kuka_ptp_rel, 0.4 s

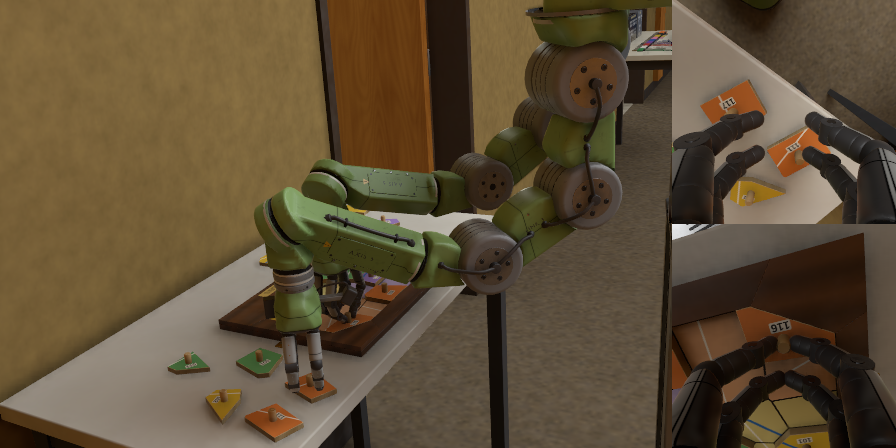R joints -38 33 14 59 130 133 101, 508 140 37, 0 0 -100, 38 93 0, 8, tips 18 -12 146, 18 12 146, -18 6 146, -18 -5 146. L joints 30 -1 50 67 113 157 17, 461 416 69, 0 -1 -100, -42 91 -1, 36, tips 18 26 147, 18 -26 146, -18 -26 147, -18 26 147. Torso joints 706. Base. Camera 11 1334 657, 36 -88 -32, -93 -35 -10

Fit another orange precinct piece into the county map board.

R: PTP_REL {A1 0.02, A2 0.09, A3 -0.58, A4 -0.05, A5 0.65, A6 -0.94, A7 0.62}
R: GRIP(8.9)
R: SET_thumb({thumb_x 0.0, thumb_y -7.5, thumb_z 2.6})
R: SET_index({index_x 0.0, index_y 10.5, index_z 3.5})
R: SET_middle({middle_x 0.0, middle_y 8.9, middle_z 3.6})
R: SET_ring({ring_x 0.0, ring_y -8.9, ring_z 3.5})
L: PTP_REL {A1 -1.37, A2 0.17, A3 -0.49, A4 -0.33, A5 1.69, A6 -1.93, A7 3.06}
L: GRIP(29.4)
L: SET_thumb({thumb_x 0.0, thumb_y -2.1, thumb_z 0.0})
L: SET_index({index_x 0.0, index_y 1.5, index_z 0.1})
L: SET_middle({middle_x 0.0, middle_y 2.4, middle_z 0.0})
L: SET_ring({ring_x 0.0, ring_y -3.4, ring_z 0.0})
SET_torso({t1 3.9})
